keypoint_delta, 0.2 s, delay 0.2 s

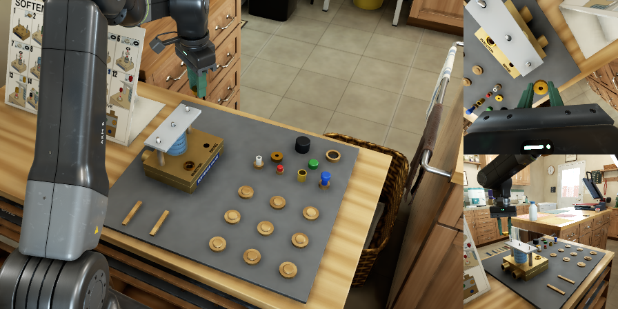R -86 687 915, 1 100 0, -54 0 84, 28. Base. Camera 1677, 0 71 71, 100 1 0

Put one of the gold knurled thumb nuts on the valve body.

R479490462494500507503500492 B500500500
